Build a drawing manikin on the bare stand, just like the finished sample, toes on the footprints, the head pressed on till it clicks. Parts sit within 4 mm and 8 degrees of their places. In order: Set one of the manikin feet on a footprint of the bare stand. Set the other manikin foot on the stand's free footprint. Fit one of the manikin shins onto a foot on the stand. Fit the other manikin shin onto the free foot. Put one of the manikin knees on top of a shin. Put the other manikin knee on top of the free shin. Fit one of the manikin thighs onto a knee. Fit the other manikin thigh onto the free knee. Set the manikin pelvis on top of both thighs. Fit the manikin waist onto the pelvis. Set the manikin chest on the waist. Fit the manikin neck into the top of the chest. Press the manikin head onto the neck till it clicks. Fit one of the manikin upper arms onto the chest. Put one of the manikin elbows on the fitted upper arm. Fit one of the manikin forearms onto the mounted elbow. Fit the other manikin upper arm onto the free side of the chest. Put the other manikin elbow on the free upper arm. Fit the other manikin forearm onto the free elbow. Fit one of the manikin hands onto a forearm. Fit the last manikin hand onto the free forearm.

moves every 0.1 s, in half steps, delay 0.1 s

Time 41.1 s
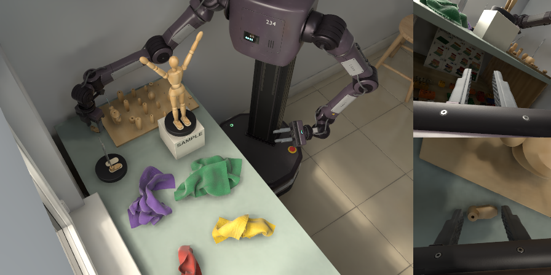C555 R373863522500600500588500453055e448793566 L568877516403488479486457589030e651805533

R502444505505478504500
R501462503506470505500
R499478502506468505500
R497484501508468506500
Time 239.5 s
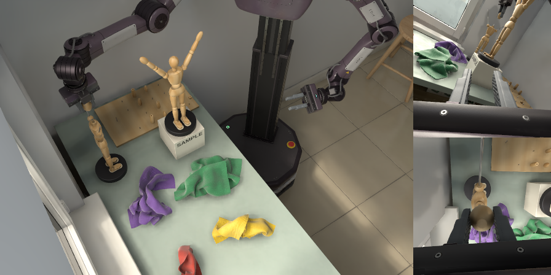C555 R397769472496598517579493561031e453723531 L577825519407488466474457587030e655753547

hold
R498500503
R501504496497506505500
R504510486496512509500
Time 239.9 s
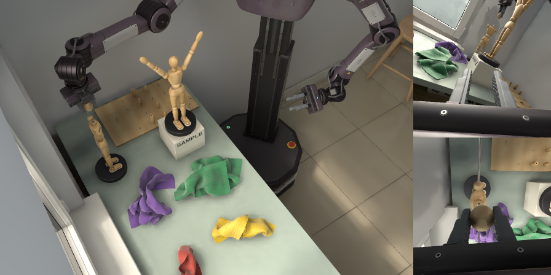C555 R397770472495599517579493561031e453724532 L576825519407488466474457587030e655753547

R507522490496512509500
R504528498496508507500
R502520501
hold
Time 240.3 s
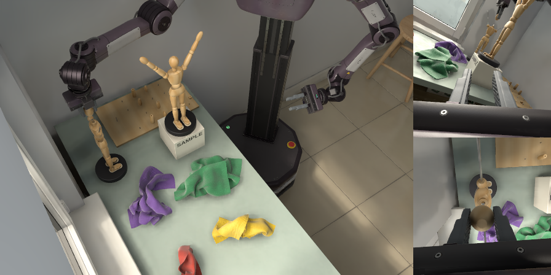C555 R397775470491599514584500555031e454727533 L577825519407488466474457587030e655753547

hold
L502500501
hold
hold
R505498503
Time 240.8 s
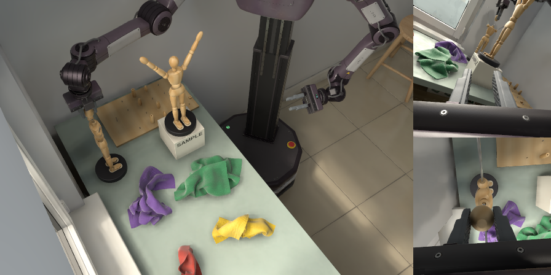C555 R397775470491599514584500555031e454727533 L577825519407488466474457587030e655753547

hold
R505498503
hold
hold
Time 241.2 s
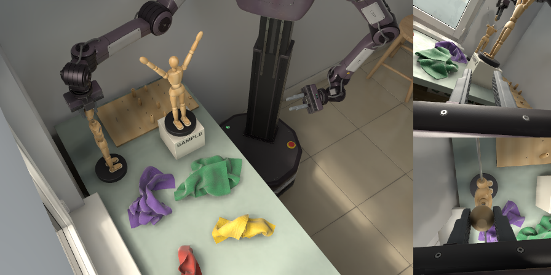C555 R397775470491599514584500555031e454727533 L576825519407488466474457587030e655753547

hold
R501512506
R501526510
R501526510
R499518504
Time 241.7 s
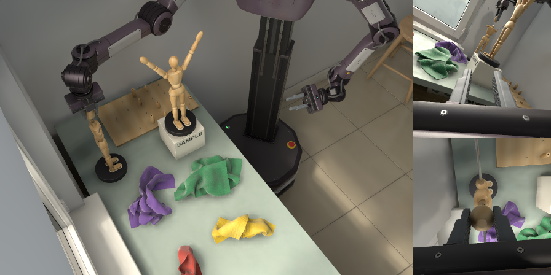C555 R397778471491599514584500555031e454728534 L577825519407488466474457587030e655753547

R501514503
R503512502
R503512502
R502510504
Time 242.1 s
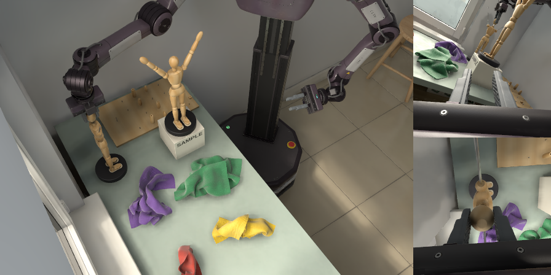C555 R397783471491599514584500555031e454729534 L576825519407488466474457587030e655753547

hold
hold
R503498502
R503498502
hold
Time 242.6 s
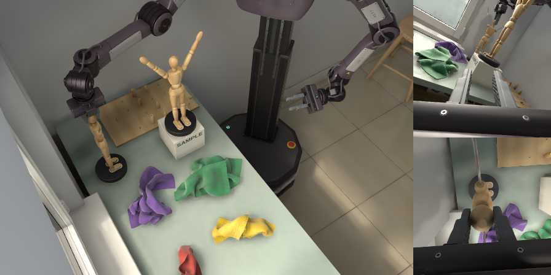C555 R397784471491599514584500555031e453729534 L576825519407488466474457587030e655753547

R503502502
R503508502
R502510504
R502516504
